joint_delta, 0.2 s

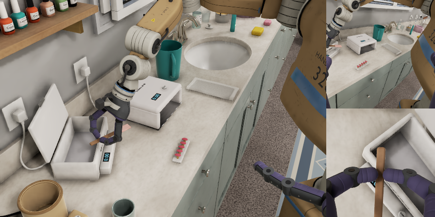R joints 98 42 -125 86 -34 -11 -170, 573 -344 982, 53 10 -84, 49 -85 21, 5, tips 0 -11 130, 0 10 131. L joints 28 45 -4 127 -65 35 173, 296 99 1248, -9 -99 -11, -97 6 25, 126, tips 0 75 146, 0 -74 147. Torso joints 610. Camera 610 372 1579, -25 -78 -58, -95 31 -1

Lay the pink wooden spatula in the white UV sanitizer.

R536465351406638578488495t500514491i500479486 L501500500500500500501500
